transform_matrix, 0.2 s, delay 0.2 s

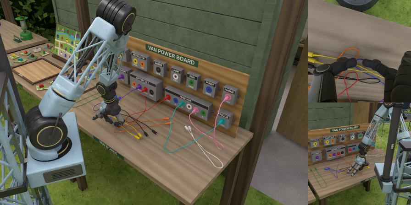R 373 342 42, 8 11 -99, -63 78 4, 13, tips 0 -19 158, 30 123 158, 0 17 160, -30 123 158. Base. Camera 178 -888 985, 29 79 -54, 94 -34 1
matrix: -0.772 -0.630 0.078 0.373 -0.621 0.775 0.114 0.342 -0.133 0.040 -0.990 0.042; gripper: 0.013; thumb: 0.000 -0.019 0.158; index: 0.030 0.123 0.158; middle: 0.000 0.017 0.160; ring: -0.030 0.123 0.158
base: 0.000 0.000 0.000

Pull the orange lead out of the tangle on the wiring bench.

matrix: -0.761 -0.644 0.076 0.375 -0.635 0.764 0.115 0.341 -0.132 0.040 -0.990 0.012; index: 0.030 0.125 0.157; ring: -0.030 0.125 0.157
